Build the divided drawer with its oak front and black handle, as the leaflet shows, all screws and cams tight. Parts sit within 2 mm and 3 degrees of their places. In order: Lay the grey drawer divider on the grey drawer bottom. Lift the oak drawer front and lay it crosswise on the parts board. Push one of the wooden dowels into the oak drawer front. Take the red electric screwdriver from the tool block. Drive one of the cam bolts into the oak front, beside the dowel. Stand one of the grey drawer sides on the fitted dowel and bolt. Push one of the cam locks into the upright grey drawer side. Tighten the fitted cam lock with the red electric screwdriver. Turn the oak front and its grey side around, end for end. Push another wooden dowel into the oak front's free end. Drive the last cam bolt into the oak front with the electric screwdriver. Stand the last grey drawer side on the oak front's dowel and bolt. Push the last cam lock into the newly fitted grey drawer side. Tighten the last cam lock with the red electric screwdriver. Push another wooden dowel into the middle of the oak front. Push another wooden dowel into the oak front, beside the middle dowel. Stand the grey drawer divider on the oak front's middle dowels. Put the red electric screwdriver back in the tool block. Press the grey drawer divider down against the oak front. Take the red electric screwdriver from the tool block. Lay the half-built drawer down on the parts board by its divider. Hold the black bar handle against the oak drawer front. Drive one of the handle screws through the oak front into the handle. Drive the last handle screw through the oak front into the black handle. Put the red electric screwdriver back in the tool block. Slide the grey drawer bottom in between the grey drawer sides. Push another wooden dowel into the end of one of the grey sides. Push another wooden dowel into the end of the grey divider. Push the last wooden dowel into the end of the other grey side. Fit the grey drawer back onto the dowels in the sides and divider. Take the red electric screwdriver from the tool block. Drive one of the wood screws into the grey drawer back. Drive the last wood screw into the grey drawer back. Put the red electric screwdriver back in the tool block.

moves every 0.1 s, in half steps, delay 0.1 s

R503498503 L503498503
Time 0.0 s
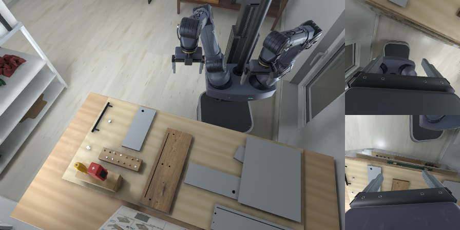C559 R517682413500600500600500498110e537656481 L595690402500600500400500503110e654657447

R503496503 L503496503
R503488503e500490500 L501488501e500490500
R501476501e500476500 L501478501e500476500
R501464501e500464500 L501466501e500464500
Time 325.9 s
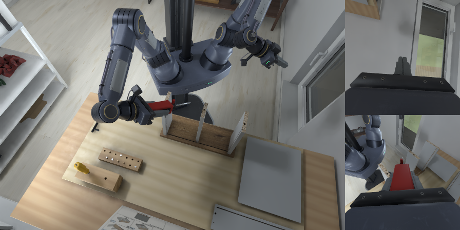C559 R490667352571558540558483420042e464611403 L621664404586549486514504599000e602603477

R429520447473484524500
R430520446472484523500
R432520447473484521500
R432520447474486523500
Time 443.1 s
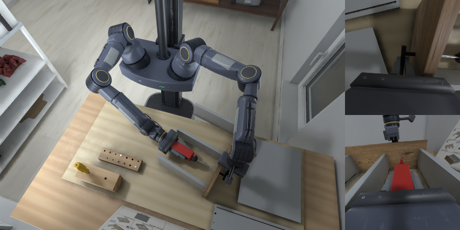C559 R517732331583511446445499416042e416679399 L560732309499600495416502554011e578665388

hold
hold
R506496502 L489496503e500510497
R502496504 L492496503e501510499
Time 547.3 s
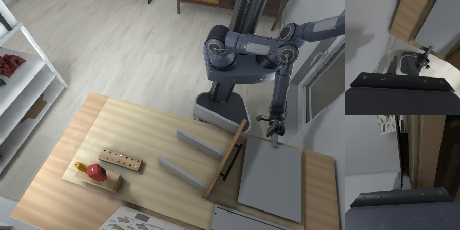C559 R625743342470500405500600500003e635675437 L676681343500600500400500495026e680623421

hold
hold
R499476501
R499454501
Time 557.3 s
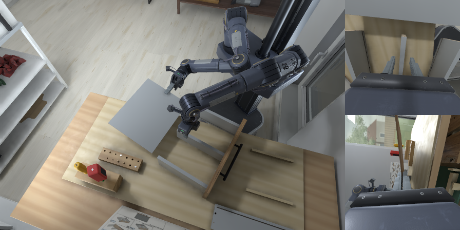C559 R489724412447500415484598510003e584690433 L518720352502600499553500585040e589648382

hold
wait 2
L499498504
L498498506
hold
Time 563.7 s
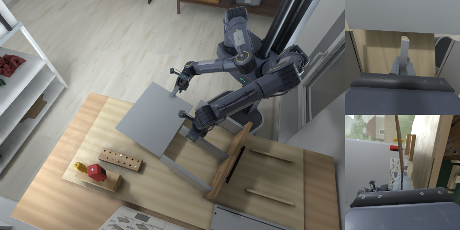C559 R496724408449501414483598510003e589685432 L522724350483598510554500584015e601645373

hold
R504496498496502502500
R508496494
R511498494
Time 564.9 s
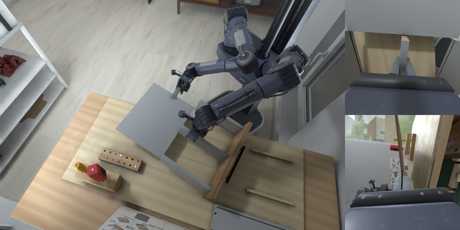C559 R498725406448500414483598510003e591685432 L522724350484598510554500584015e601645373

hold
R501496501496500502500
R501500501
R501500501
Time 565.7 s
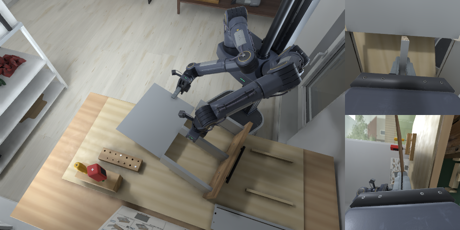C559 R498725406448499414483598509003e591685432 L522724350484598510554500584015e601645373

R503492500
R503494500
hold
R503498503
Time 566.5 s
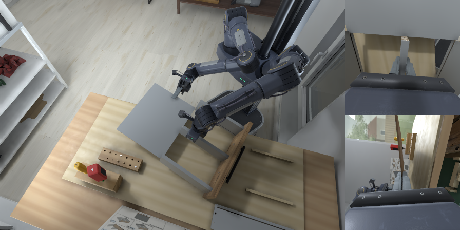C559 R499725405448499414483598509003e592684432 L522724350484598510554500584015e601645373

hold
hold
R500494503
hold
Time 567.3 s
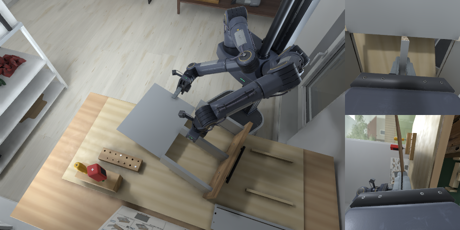C559 R499724405448500414483598510003e592684432 L522724350484598510554500584015e601645373

hold
hold
R501496501
R501498499
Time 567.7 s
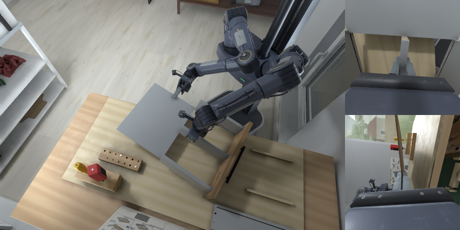C559 R499724405448500414483598510003e592684432 L522724350484598510554500584015e601645373

hold
hold
R501498501
hold
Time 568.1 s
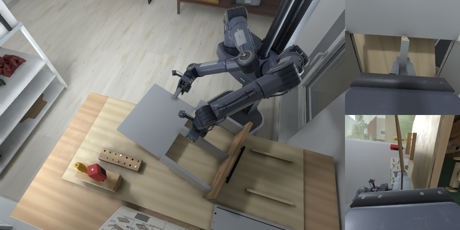C559 R499725405448499414483598509003e592684432 L522724350484598510554500584015e601645373

R503494503
R503492503
hold
R501494501
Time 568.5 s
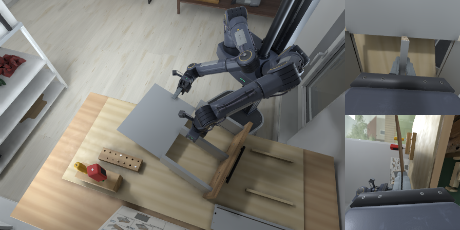C559 R500724405448500414483598510003e593684432 L522724350484598510554500584015e601645373

R501496501e503510500
R501498501
R501500501
R501500501
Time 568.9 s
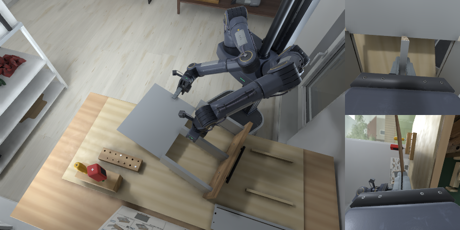C559 R499724405448500414483598510003e593685432 L522724350484598510554500584015e601644373

R504498501
R504494501
hold
R501492501
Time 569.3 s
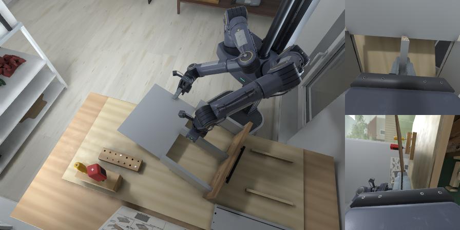C559 R500725404448500414483598510003e594685432 L522724350484598510554500584015e601644373

R501496501
R504496501
R506498500
hold
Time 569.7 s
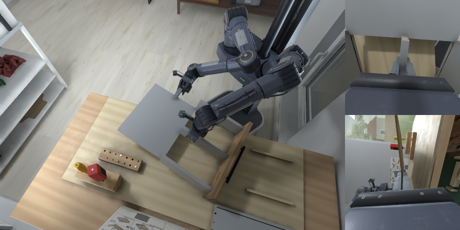C559 R500725404448500414483598510003e594685432 L522724350483598510554500584015e601644373

R503498500
hold
hold
R500496503
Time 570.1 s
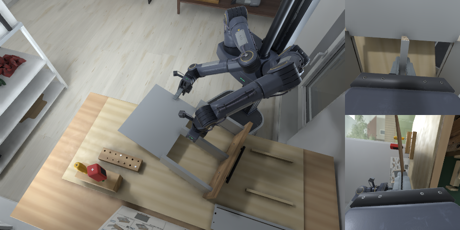C559 R501725404448500414483598509003e594684432 L522724350484598510554500584015e601644373

hold
hold
hold
hold
hold
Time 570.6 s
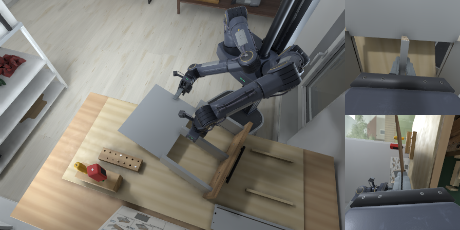C559 R501725404448500414483598510003e594684432 L522724350484598510554500584015e601644373

hold
R508498500
R514500496496502502500
R517500496
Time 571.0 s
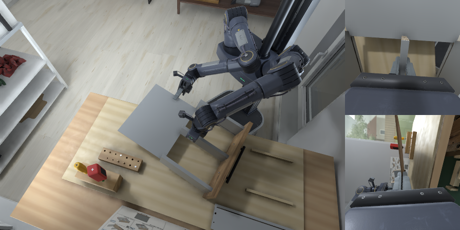C559 R501725404448500414483598510003e595684432 L522724350484598510554500584015e601644373

R517500496496502502500
R518500495
R519500493
R522500490
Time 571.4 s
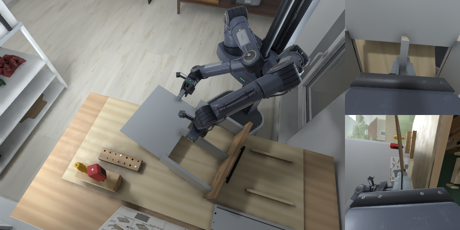C559 R505726402447499415483598509003e598684433 L522724350484598510554500584015e601644373

R526502489e524502503
R532502485e529500504
R533504484e529500504
R530502484e527500503
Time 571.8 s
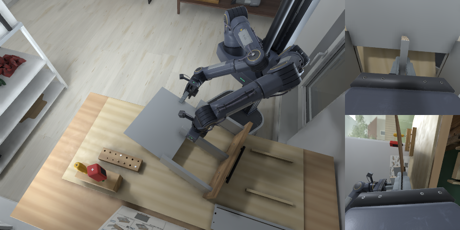C559 R510727399447499415483598509003e604683433 L522724350484598510554500584015e601644373

R532502483
R532502485e511486502
R533504484e500472500
R530504484e496466499
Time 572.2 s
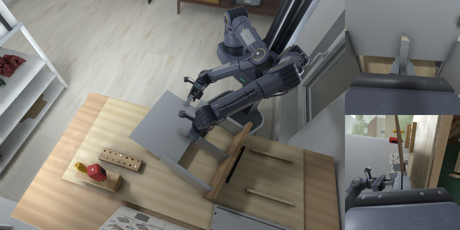C559 R516728395447499415483598510003e608681434 L522724350483598511554500584015e601645373

R530504484e493470499
R521500492e496478499
hold
R500496503
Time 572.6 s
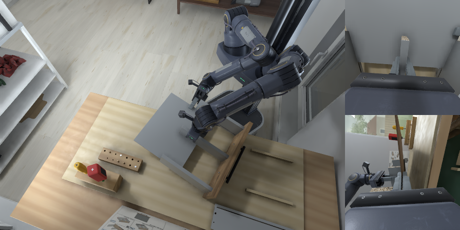C559 R522730392447499415483598510003e608675435 L522724350483598511554500584015e601644373

hold
hold
hold
hold
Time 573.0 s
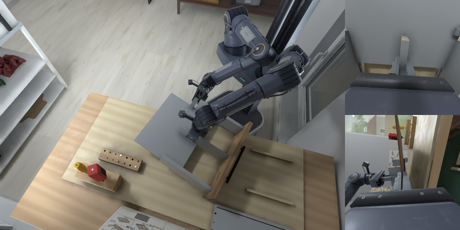C559 R521730392447499415483598510003e607675434 L522724350484598510554500584015e601644373

hold
hold
R500496503499502501512
hold
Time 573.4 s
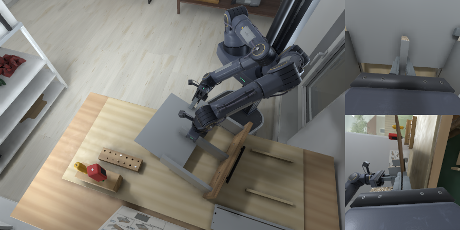C559 R521730392447499415483598510003e607675434 L522724350484598510554500584015e601644373

R501496501499500501500
hold
hold
R502500504
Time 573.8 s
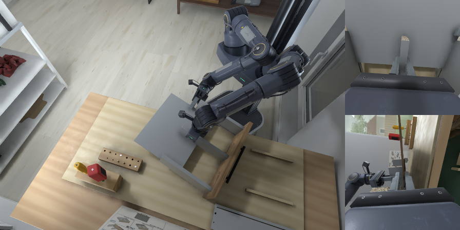C559 R521729391447499415483598510015e608674435 L522724350484598510554500584015e601644373

R502500504
hold
hold
R511498523
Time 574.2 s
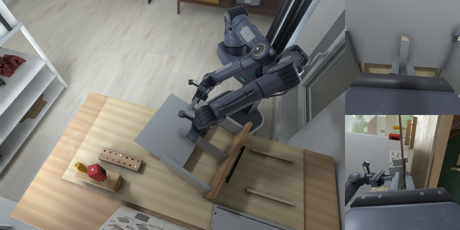C559 R521729392447499415483598510015e608674435 L522725350484598510554500584015e601644373

R520498544
R502494558
R471488557e474514493
R439482563e447520488
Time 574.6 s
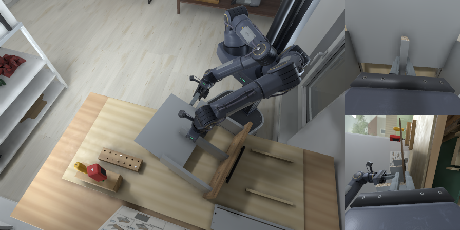C559 R523729400447499416483598510015e608674435 L522724350484598510554500584015e601645373

R422480564499502499486e427518486
R425480557496506496500e429512490
R439484547491512495500
R457486539485522492500
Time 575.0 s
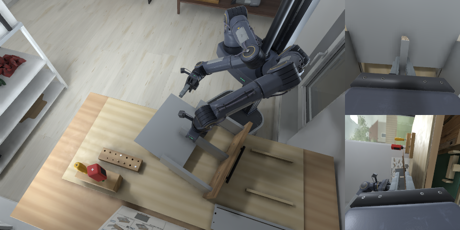C559 R508725412444498417485599508015e596677433 L522725350484598510554500584015e601644373

R471488530481528488500
R480490525479530487500
R480492525479532487500
R483492525478532486500e502466504
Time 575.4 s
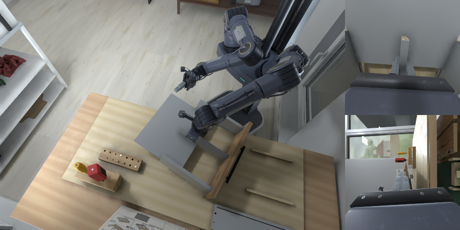C559 R502723418429493430493600497000e592672433 L522724350484598510554500584015e601645373

R483492525478532486500
R484492524479532487500
R483492525479532487500
R486492525481532486500
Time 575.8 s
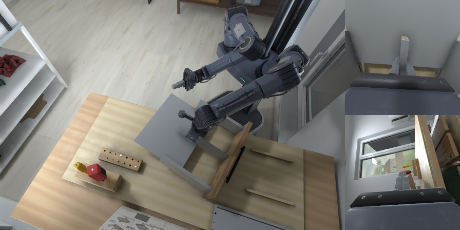C559 R498722423414491449500598483000e591665434 L522725350484598510554500584015e601644373

R486494525479532484500
R487494523479530487500
R486494525479532487500
R489494525479532487500e488470511
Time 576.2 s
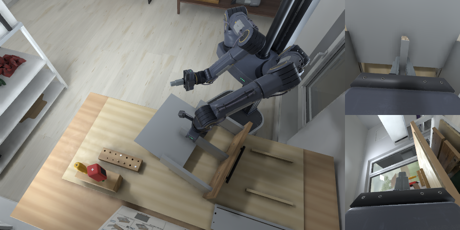C559 R495721427405493470503594467000e589657436 L522725350484598510554500584015e601644373

R490494523479532487500e488470511
R491494522479530487500e484470512
R490494523479532487500
R493496523481532486500
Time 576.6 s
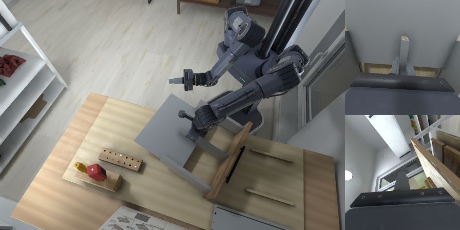C559 R493720432400500494503588453000e587651439 L522725350484598510554500584015e601644373

R494494522481532486500
R497494521479532487500
R497496521479532487500
R497498519481530488500
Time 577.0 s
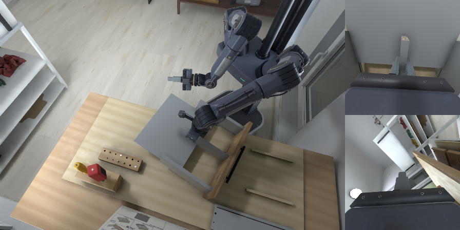C559 R492719436402510516498580440000e581644442 L522725350484598510554500584015e601645373

R497496519481530488500
R500496518479532487500
R501496517481532486500
R501498514481532486500
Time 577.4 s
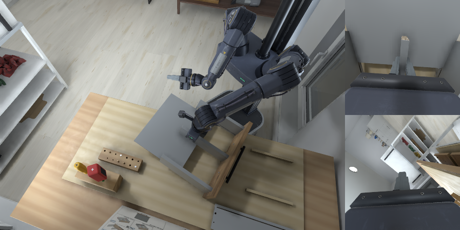C559 R492719439409522535491571430000e575639446 L522725350484598510554500584015e601645373

R501500514481532488500
R502500513479532487500
R502500513479532487500
R503498511479534487500
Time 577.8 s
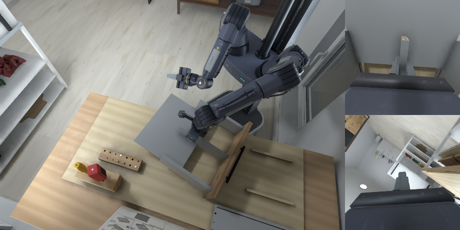C559 R492719441421536550480562424000e568636450 L522725350484598510554500584015e601644373

R505500510482532487500
R505502507482532487500
R506502505482532487500
R506502505479532487500
